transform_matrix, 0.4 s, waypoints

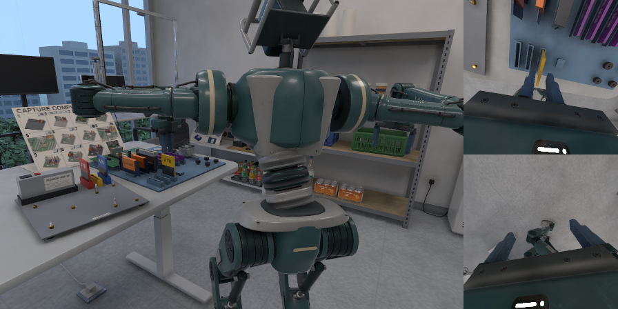R 140 -498 167, 1 1 -100, -91 -42 -1, 110. L 320 345 134, 1 0 -100, 70 -71 0, 22. Base. Camera -715 301 413, 94 -19 -28, -19 -98 3
right matrix: 0.420 -0.907 0.013 0.140 -0.908 -0.420 0.008 -0.498 -0.002 -0.015 -1.000 0.167; gripper: 0.110
left matrix: 0.711 0.703 0.006 0.320 0.703 -0.711 0.004 0.345 0.008 0.001 -1.000 0.134; gripper: 0.022
base: 0.000 0.000 0.000

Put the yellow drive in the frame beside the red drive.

left matrix: 0.710 0.704 0.006 0.319 0.704 -0.710 0.006 0.344 0.009 0.000 -1.000 0.094
